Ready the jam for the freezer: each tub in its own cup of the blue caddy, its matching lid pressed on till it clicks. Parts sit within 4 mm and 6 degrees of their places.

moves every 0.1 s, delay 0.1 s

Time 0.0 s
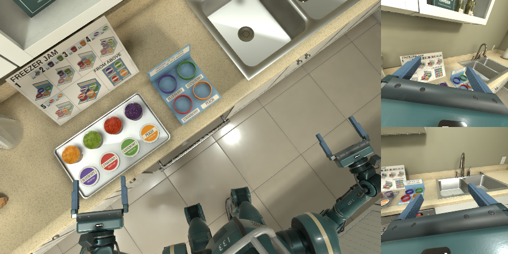C581 R621737290454507589587485546110e639797202 L439696247489508599599512510110e417760181

hold
B501498502
B504494507
B509489514
B514483521
B518478527
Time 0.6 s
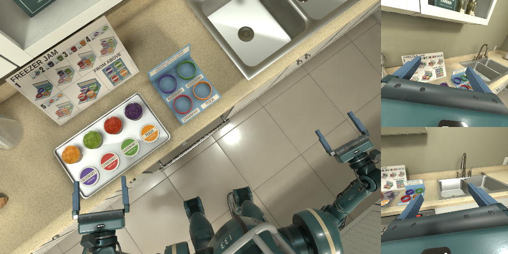C581 R620737295452507587586485549110e640797207 L439696247486508599598512513110e419760181

B521474532
B523471537
B525469541
B527467543
B529466543
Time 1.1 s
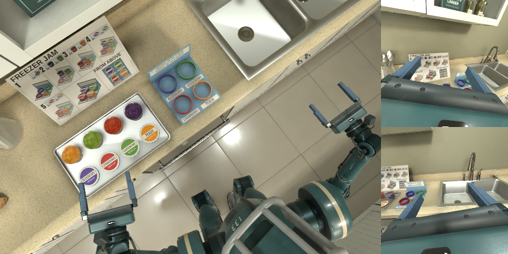C581 R615737321440507580578485560110e646797234 L442695248473508596596512526110e430760179

B529466543
B527467542
B525469540
B523472537
B521475532
